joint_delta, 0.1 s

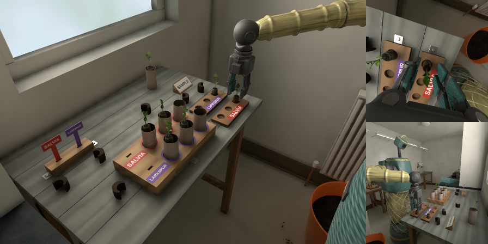R joints 108 70 67 117 93 82 -47, 633 -378 916, 0 0 -100, -100 -6 0, 40. Torso joints 614. Camera 258 434 1451, 49 -61 -62, -78 -62 0

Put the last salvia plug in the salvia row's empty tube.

R492498493500491488502500
